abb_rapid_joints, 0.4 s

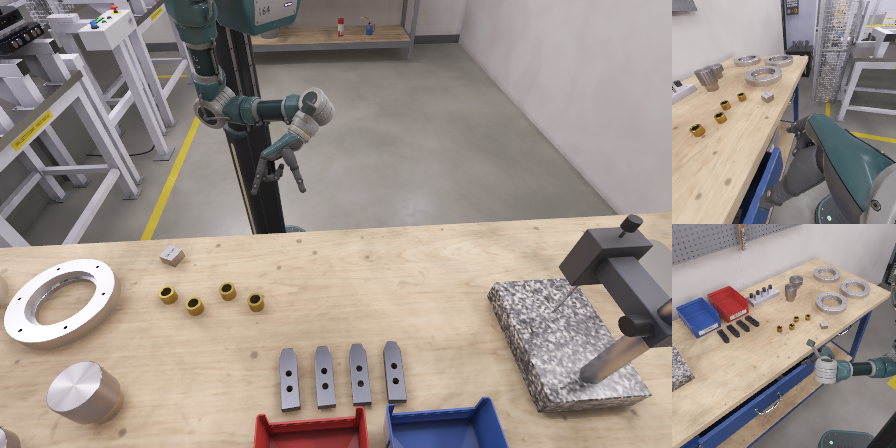R joints -17 -4 -22 118 115 115 -34, 305 -209 974, 46 -46 -76, -70 -71 1, 71, tips 16 -12 123, 16 105 124, 6 44 74, -10 40 66, -21 39 59. Torso joints 884. Camera 834 -597 1506, -46 52 -72, 75 66 -1
MoveAbsJ [-16.7,-3.9,-21.8,118.2,114.8,115.3,-33.8], vmax, fine, tool0;
g_MoveTo 71.5;
Set_thumb [15.6,-12.0,123.1];
Set_index [15.6,105.3,123.9];
Set_middle [6.4,43.6,74.2];
Set_ring [-9.6,40.2,65.7];
Set_little [-21.2,39.3,59.4];
Set_torso [883.8];

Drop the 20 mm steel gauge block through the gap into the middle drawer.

Stop;
